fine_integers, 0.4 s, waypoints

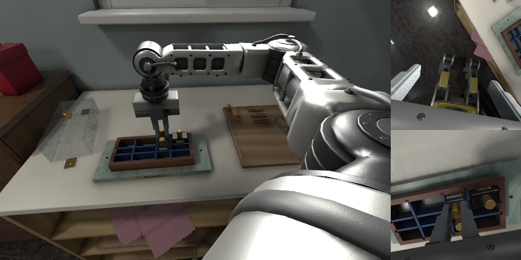R 428 -259 86, 0 0 -100, -63 -78 0, 15. L 360 99 379, 0 0 -100, 0 -100 0, 110. Base. Head -46 42. Camera 98 -60 426, 52 -53 -67, -72 -70 0
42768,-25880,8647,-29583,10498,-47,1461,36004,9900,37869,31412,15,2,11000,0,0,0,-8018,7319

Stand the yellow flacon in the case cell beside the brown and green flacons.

42769,-25907,7751,-29583,10502,-51,28,35976,9901,37855,31416,19,-4,11000,0,0,5,-8005,7316
